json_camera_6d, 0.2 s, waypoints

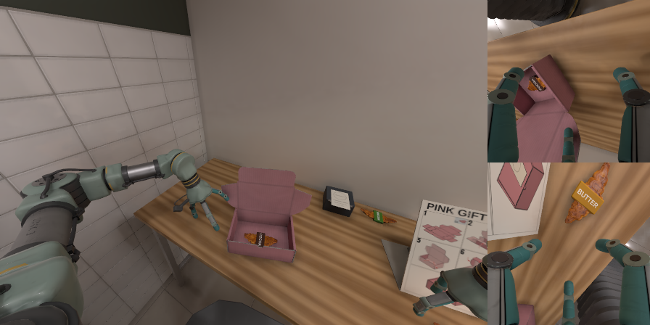R 483 362 392, 0 85 53, -54 44 -72, 94, tips 0 -55 147, 47 27 146, -48 27 146. L -121 196 633, 37 82 44, -92 24 32, 142, tips 0 82 147, 71 -41 147, -71 -41 146. Base. Camera 1427, 0 -85 -52
{"right": {"position": [0.483, 0.362, 0.392], "rotation": [0.842, 0.287, -0.457, -0.540, 0.442, -0.716], "gripper": 0.094, "thumb": [0.000, -0.055, 0.147], "index": [0.047, 0.027, 0.146], "middle": [-0.048, 0.027, 0.146]}, "left": {"position": [-0.121, 0.196, 0.633], "rotation": [-0.159, 0.517, -0.841, -0.916, 0.240, 0.321], "gripper": 0.142, "thumb": [0.000, 0.082, 0.147], "index": [0.071, -0.041, 0.147], "middle": [-0.071, -0.041, 0.146]}, "base": [0.000, 0.000, 0.000]}

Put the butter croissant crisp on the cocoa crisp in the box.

{"right": {"position": [0.545, 0.382, 0.362], "rotation": [0.807, 0.313, -0.500, -0.590, 0.423, -0.688], "gripper": 0.094, "thumb": [0.000, -0.055, 0.147], "index": [0.048, 0.027, 0.146], "middle": [-0.048, 0.027, 0.146]}, "left": {"position": [-0.121, 0.196, 0.633], "rotation": [-0.159, 0.517, -0.841, -0.916, 0.240, 0.321], "gripper": 0.142, "thumb": [0.000, 0.081, 0.147], "index": [0.070, -0.041, 0.147], "middle": [-0.070, -0.041, 0.146]}, "base": [0.000, 0.000, 0.000]}
